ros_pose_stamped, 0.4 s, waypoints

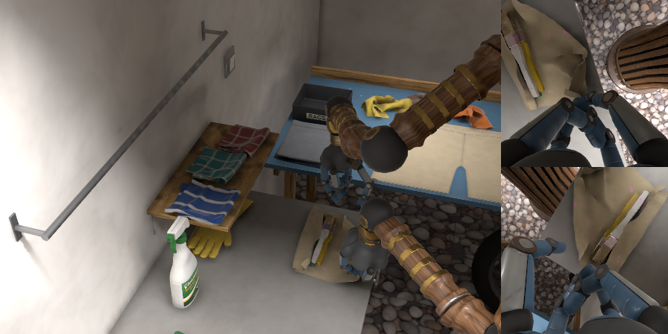R 500 -289 997, -16 25 -96, 96 -17 -21, 57, tips 0 -59 176, -25 0 113, 0 17 179, 14 0 153. L 394 -28 970, 10 -27 -96, -91 -41 2, 0, tips 0 4 174, -25 0 113, 0 -12 178, 16 0 150. Base. Camera 279 1205 2206, 27 -76 -59, -95 -32 -1
right_pose: {position: {x: 0.4997, y: -0.2890, z: 0.9970}, orientation: {x: -0.766, y: -0.625, z: -0.017, w: 0.149}}
right_gripper: {position: 0.0566}
right_thumb: {thumb_x: 0.0000, thumb_y: -0.0589, thumb_z: 0.1764}
right_index: {index_x: -0.0252, index_y: -0.0001, index_z: 0.1135}
right_middle: {middle_x: 0.0000, middle_y: 0.0173, middle_z: 0.1790}
right_ring: {ring_x: 0.0139, ring_y: 0.0000, ring_z: 0.1535}
left_pose: {position: {x: 0.3942, y: -0.0281, z: 0.9698}, orientation: {x: 0.831, y: -0.536, z: 0.117, w: 0.087}}
left_gripper: {position: 0.0000}
left_thumb: {thumb_x: 0.0000, thumb_y: 0.0043, thumb_z: 0.1744}
left_index: {index_x: -0.0254, index_y: 0.0000, index_z: 0.1128}
left_middle: {middle_x: 0.0005, middle_y: -0.0117, middle_z: 0.1784}
left_ring: {ring_x: 0.0155, ring_y: 0.0003, ring_z: 0.1495}
base: {forward: 0.0000, left: 0.0000, turn_left: 0.000}

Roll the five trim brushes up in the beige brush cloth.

right_pose: {position: {x: 0.4978, y: -0.2896, z: 0.9890}, orientation: {x: -0.834, y: -0.528, z: -0.019, w: 0.158}}
right_gripper: {position: 0.0568}
right_thumb: {thumb_x: 0.0000, thumb_y: -0.0588, thumb_z: 0.1766}
right_index: {index_x: -0.0258, index_y: -0.0002, index_z: 0.1137}
right_middle: {middle_x: 0.0000, middle_y: 0.0177, middle_z: 0.1790}
right_ring: {ring_x: 0.0160, ring_y: 0.0000, ring_z: 0.1517}
left_pose: {position: {x: 0.3949, y: -0.0286, z: 0.9696}, orientation: {x: 0.832, y: -0.535, z: 0.115, w: 0.090}}
left_thumb: {thumb_x: 0.0000, thumb_y: 0.0015, thumb_z: 0.1725}
left_index: {index_x: -0.0261, index_y: 0.0000, index_z: 0.1134}
left_middle: {middle_x: 0.0002, middle_y: -0.0033, middle_z: 0.1737}
left_ring: {ring_x: 0.0181, ring_y: 0.0003, ring_z: 0.1469}
base: {forward: 0.0000, left: 0.0001, turn_left: 0.000}
